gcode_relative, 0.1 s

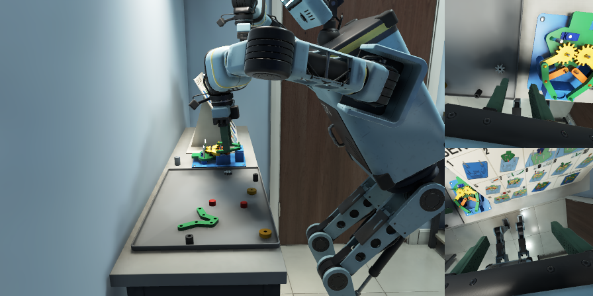R 398 -170 1145, 0 0 -100, 0 -100 0, 110. L 452 145 905, -10 0 -100, -10 -99 1, 37. Base. Camera 406 1185 1181, 6 -96 -27, -100 -5 -3

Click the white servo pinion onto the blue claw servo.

T2 G91 G1 X0.7 Y12.7 Z-10.2 A0.1 B0.7 C2.9 S37.0
